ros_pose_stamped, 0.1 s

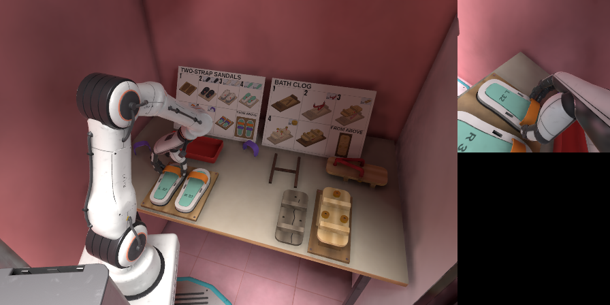R 480 -58 53, 1 0 -100, 33 94 1, 72, tips 22 18 177, 35 111 178, 10 111 177, -15 61 79, -31 59 72. Base. Camera -343 -293 902, 73 0 -68, -3 -100 -4
pose: {position: {x: 0.4798, y: -0.0576, z: 0.0530}, orientation: {x: 0.168, y: 0.986, z: 0.003, w: 0.003}}
gripper: {position: 0.0717}
thumb: {thumb_x: 0.0219, thumb_y: 0.0182, thumb_z: 0.1767}
index: {index_x: 0.0346, index_y: 0.1114, index_z: 0.1781}
middle: {middle_x: 0.0098, middle_y: 0.1111, middle_z: 0.1766}
ring: {ring_x: -0.0147, ring_y: 0.0611, ring_z: 0.0795}
little: {little_x: -0.0313, little_y: 0.0594, little_z: 0.0725}
base: {forward: 0.0000, left: 0.0000, turn_left: 0.000}

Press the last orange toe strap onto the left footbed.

pose: {position: {x: 0.4788, y: -0.0579, z: 0.0529}, orientation: {x: 0.168, y: 0.986, z: -0.001, w: -0.002}}
gripper: {position: 0.0569}
thumb: {thumb_x: 0.0253, thumb_y: 0.0635, thumb_z: 0.1667}
index: {index_x: 0.0323, index_y: 0.0898, index_z: 0.1747}
middle: {middle_x: 0.0086, middle_y: 0.0895, middle_z: 0.1717}
ring: {ring_x: -0.0150, ring_y: 0.0616, ring_z: 0.0790}
little: {little_x: -0.0307, little_y: 0.0593, little_z: 0.0725}
base: {forward: 0.0000, left: -0.0001, turn_left: 0.000}
